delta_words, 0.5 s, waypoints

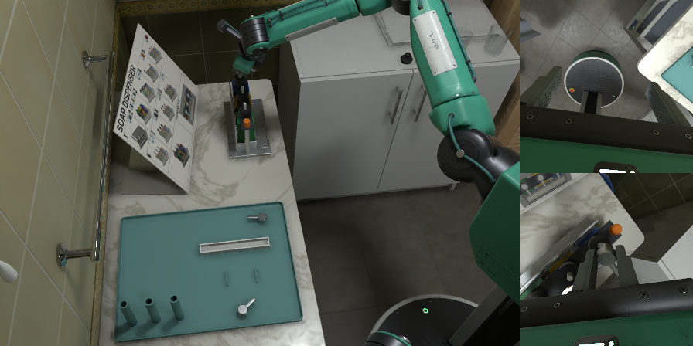R -49 968 1122, -19 87 46, 39 -36 85, 24. L 142 814 173, 0 100 0, -56 0 83, 110. Base. Camera 1175, 0 79 61, 100 0 0

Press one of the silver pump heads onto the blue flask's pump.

R left 5 up 3 away 7 tipnear 15 ccw 2 tipright 13 close 10 L left 1 away 1 tipaway 0
